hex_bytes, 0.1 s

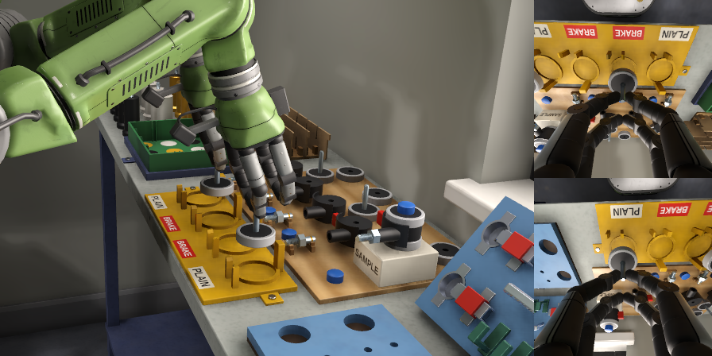R 20 338 805, 29 95 11, -35 0 94, 3, tips 18 -9 147, 18 10 147, -18 6 146, -18 -6 146. L -40 337 964, 29 95 11, -35 0 93, 3, tips 18 9 147, 18 -10 147, -18 -6 145, -18 6 145. Base. Camera 442, 2 36 93, 100 -5 0

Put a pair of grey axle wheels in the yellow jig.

80D8078427F2802804FFF80080080080080080080080080080080080080E80084880280D7FFFFF800800800800800800800800800800800800800800800
